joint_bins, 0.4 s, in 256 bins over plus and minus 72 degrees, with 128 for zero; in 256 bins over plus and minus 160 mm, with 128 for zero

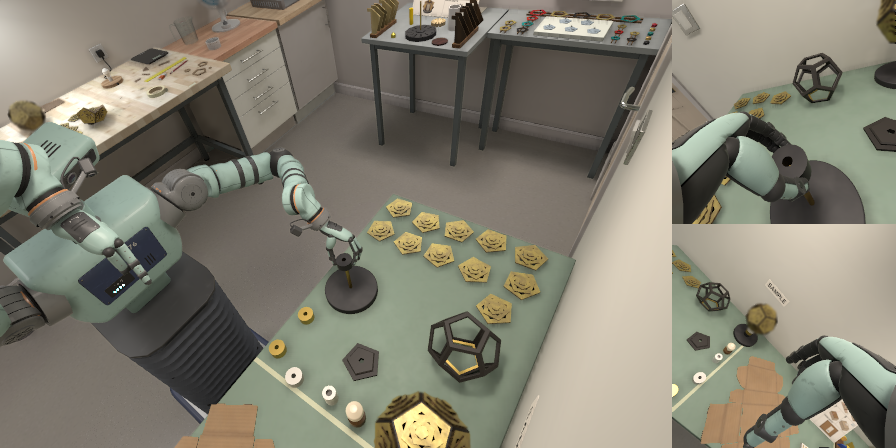R joints 152 51 -85 92 -108 113 -144, 405 -17 500, 0 0 -100, 100 0 0, 61, tips 13 -11 103, 13 89 104, 5 37 62. L joints 22 73 -4 122 76 -88 106, 506 353 146, 23 -34 -91, -84 -54 -1, 36, tips 13 -14 104, 18 -62 105, 3 -63 105. Torso joints 219. Base. Camera 942 -58 927, -50 47 -73, 79 59 -16

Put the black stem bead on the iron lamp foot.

128 128 128 128 128 128 128 192 128 128 128 128 128 128 128 128 128 126 124 128 128 124 129 126 68 128 128 128 128 128 128 128 128 128 128 128 128 128
